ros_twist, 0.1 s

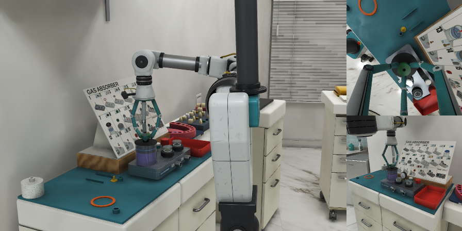R 391 -534 163, -1 0 -100, 17 -99 -1, 32, tips 0 -23 199, 19 13 199, -19 10 199. Base. Camera -52 1100 665, 20 -95 -24, -98 -20 -1

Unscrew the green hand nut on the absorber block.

twist: {linear: {x: 0.009, y: -0.003, z: 0.000}, angular: {x: 0.01, y: -0.01, z: 2.05}}
gripper: {position: 0.018}
thumb: {thumb_x: 0.000, thumb_y: 0.000, thumb_z: 0.000}
index: {index_x: 0.000, index_y: 0.000, index_z: 0.000}
middle: {middle_x: 0.018, middle_y: 0.014, middle_z: -0.011}
cmd_vel: {linear: {x: 0.000, y: 0.000}, angular: {z: 0.00}}
